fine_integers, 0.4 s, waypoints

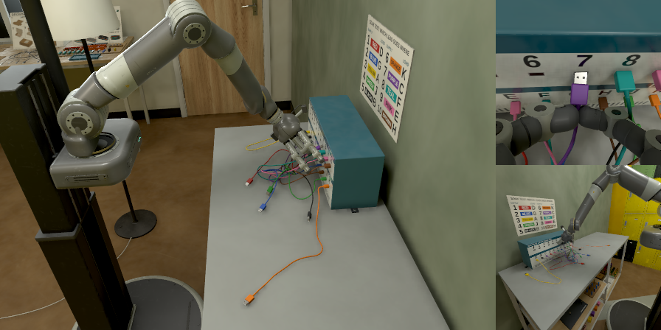R 750 187 137, 70 -12 -71, -11 -99 6, 0, tips 0 -11 159, 30 110 168, 0 9 162, -30 110 168. Base. Camera 509 -1015 893, 0 83 -55, 100 -4 -5
74989,18734,13685,28090,-1220,11542,0,0,-1115,15898,3034,11031,16801,0,880,16176,-3034,11022,16762,0,0,0

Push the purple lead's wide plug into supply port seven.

75230,18321,14717,27168,-500,14351,0,0,-796,15705,3034,11041,16792,0,283,15868,-3034,11019,16765,5,0,-2
